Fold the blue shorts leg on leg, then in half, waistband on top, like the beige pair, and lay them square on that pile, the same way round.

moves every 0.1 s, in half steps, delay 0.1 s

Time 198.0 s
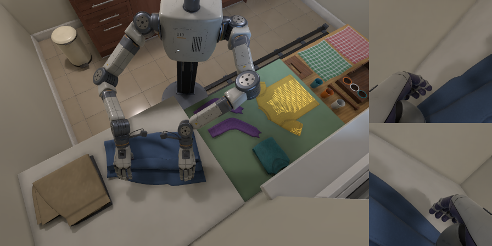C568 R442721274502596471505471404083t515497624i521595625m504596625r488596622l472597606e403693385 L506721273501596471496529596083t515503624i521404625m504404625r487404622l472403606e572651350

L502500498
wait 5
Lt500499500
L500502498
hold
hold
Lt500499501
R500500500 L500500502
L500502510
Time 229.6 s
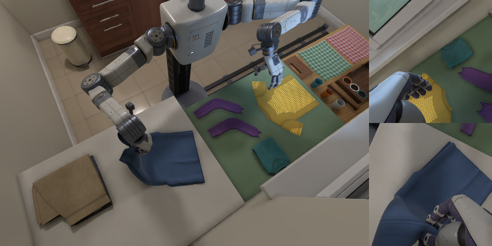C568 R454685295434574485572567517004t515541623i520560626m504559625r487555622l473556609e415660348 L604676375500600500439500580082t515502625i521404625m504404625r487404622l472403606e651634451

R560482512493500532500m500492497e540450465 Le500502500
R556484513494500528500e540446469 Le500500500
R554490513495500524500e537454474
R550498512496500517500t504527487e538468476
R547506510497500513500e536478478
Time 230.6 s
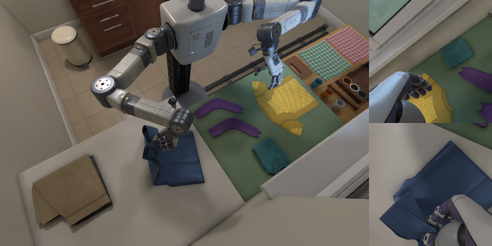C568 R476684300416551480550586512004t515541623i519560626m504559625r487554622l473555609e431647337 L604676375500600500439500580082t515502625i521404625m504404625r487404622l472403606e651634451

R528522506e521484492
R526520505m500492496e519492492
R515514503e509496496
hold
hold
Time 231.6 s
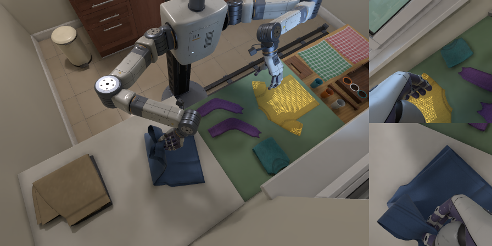C568 R481689301416550480549587511004t515541623i519560626m504558625r487554622l473555609e436643335 L604676375500600500439500580082t515502625i521404625m504404625r487404622l472403606e651634451

hold
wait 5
R502500500
R508506500
R515514503e511494496
R521522504e517488494
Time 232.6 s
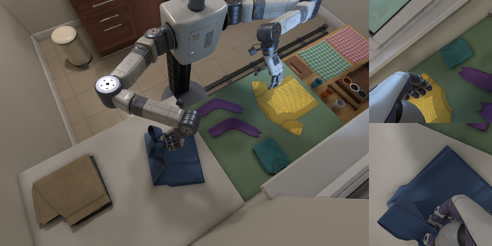C568 R482690301416550480549586511004t515541623i519560626m504558625r487554622l473555609e437643334 L604676375500600500439500580082t515502625i521404625m504404625r487404622l472403606e651634451

R526526505500500498500e517488494
R528528506
R530530508501500496500
R532534507501500496500
R536536507501500496500
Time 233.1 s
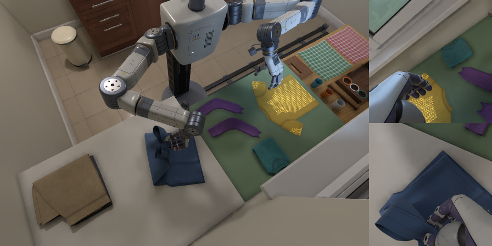C568 R487695302416551480550586511004t515541623i519560626m504558625r487554622l473555609e441642333 L604676375500600500439500580082t515502625i521404625m504404625r487404622l472403606e651634451

R537536509501500496500
R539536508501500494500
R537536509502500491500
R537536509502500489500
R537536509503500487500
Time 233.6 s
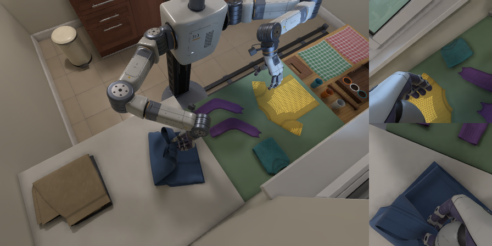C568 R497705304419556481554583513004t515541623i519560626m504558625r487554622l473555609e447646330 L604676375500600500439500580082t515502625i521404625m504404625r487404622l472403606e651634451

R537536509503500487500
R534534507503500487500
R532532507501500487500
R530528506501500485500
R528526504503500485500
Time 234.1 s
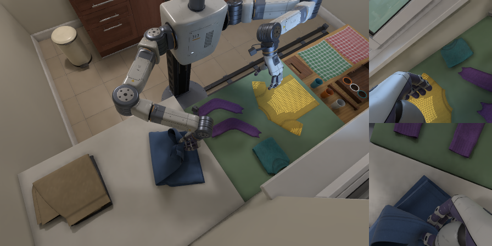C568 R505713306425564483562577514003t515541623i519560626m504559625r487554622l473555609e450650329 L604676375500600500439500580082t515502625i521404625m504404625r487404622l472403606e651634451

R523522503503500487500
R519520504504500489500
R513512503502500491500
hold
hold
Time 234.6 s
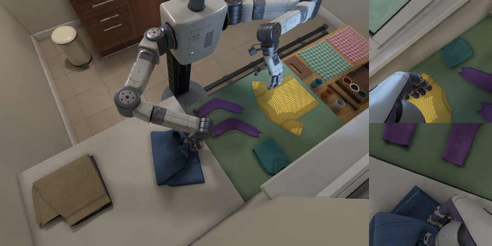C568 R510718307431571484569571516003t515541623i519560626m504559625r487554622l473555609e450652329 L604676375500600500439500580082t515502625i521404625m504404625r487404622l472403606e651634451

hold
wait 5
R504502501500500498500
R509504502
R513504503501500496500
R513502501501500494500
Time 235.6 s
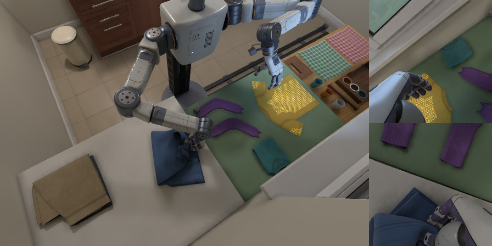C568 R511719307432572484570570516003t515541623i519560626m504559625r487554622l473555609e451653328 L604676375500600500439500580082t515502625i521404625m504404625r487404622l472403606e651634451

R511500502501500494500
R509500502501500496500
hold
R504500501502500498500
hold
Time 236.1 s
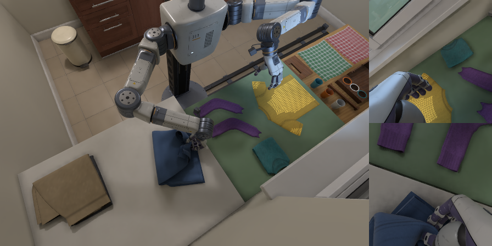C568 R513719308435574485572567517003t515541623i519560626m504559625r487554622l473555609e451653328 L604676375500600500439500580082t515502625i521404625m504404625r487404622l472403606e651634451

R500500500
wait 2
Rt503524488i501482493m500492497l500501500
Rt501512495i501489496m500495498r500502500l500503500
Rt500498500i501496499m500499500r500505500l500506500
Rt499493501i500499499m501500500r500506500l500507500
Rt499493501
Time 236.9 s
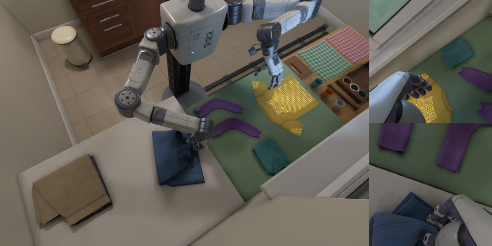C568 R513719308435574485572567517007t516538624i521560626m504559626r487557622l473559609e451653329 L604676375500600500439500580082t515502625i521404625m504404625r487404622l472403606e651634451

Rt499495501l500502500
Rt500493500i501504500m500505500r500505500l500505500
R500498500t500494500l500504500
R502496502t500493500i500507500m500508500r500508500l500507500
R504496501t500497500m500505500l500505500
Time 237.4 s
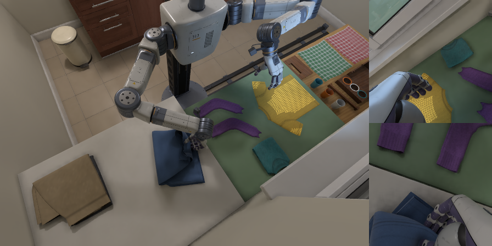C568 R513719308435574485573567517021t515528625i521563625m504564626r487564622l473566609e451653329 L604676375500600500439500580082t515502625i521404625m504404625r487404622l472403606e651634451

R507494503t500495500i500507500m500507500r500507500l500507500
R506494501500500498500i500505500l500505500
R506490501501500494500t500493500i500507500m500507500r500507500l500507500
R509488502502500491500
R509484502504500489500t501493500i500507500m500507500r501507500l500507500
